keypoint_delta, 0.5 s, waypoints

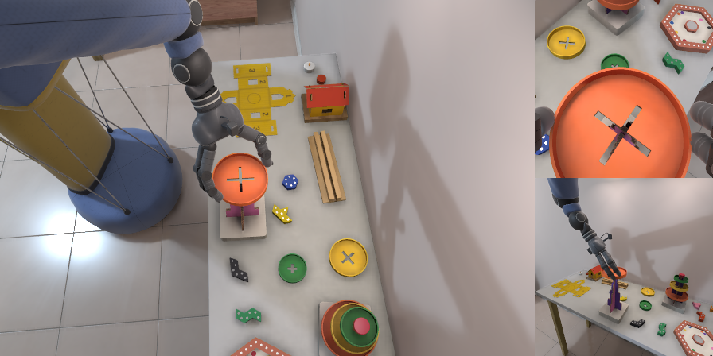R -75 770 363, 30 81 -50, -81 -6 -58, 121, tips 0 -74 177, 15 69 178, -15 71 178. Base. Camera 1038, -2 91 42, 100 2 0

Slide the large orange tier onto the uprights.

R500512493498498495504499501t500502500i500500500m500498501 B500500500
